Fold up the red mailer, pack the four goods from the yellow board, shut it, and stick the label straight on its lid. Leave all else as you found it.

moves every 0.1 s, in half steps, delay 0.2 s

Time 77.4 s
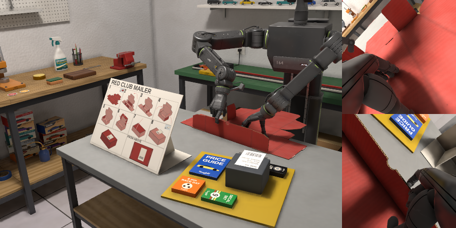C521 R554642611509598517450519416028t513513591i512573592m505534559r492534556l482532550e537569689 L589655603495600503575505435081t512512602i518411604m504411606r490410602l476412586e659562587

R518538519i501493498 Lm498497501
R509528511502498499500i500497500m500499500
R506522508i500499502m500500499 Lt499502499
Ri499500503
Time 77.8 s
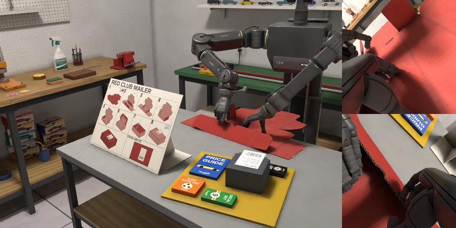C521 R558648615509598517452519414021t513513591i515556585m505537563r492534556l482532550e536572692 L589655603495600503575505435081t512513602i518411604m504411605r490410602l476412586e659562587

Ri499502505
Ri498504506 Lm498496502
Ri498505508
Ri498507509
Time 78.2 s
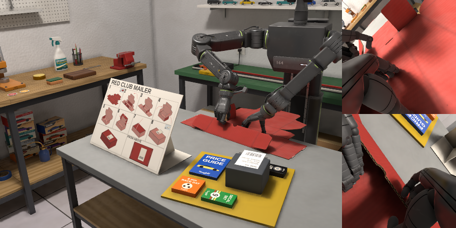C521 R559648616509598517452519414021t513513591i515557584m505537562r492534556l482532550e536572692 L589655603496600503575505435081t512513602i518411604m503411605r490410602l476412586e659562587

Ri497509509 Lm498496501
R504518505504498499500i497511510
Ri497514510 Lm498495501
Ri497514509
